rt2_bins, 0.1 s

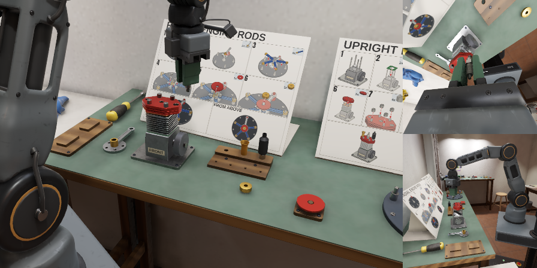R 484 147 203, 1 0 -100, -11 -99 0, 15. Base. Camera -5 -469 488, 57 66 -48, 76 -65 2

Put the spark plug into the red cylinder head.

0 117 137 132 128 128 147 228 128 128 128
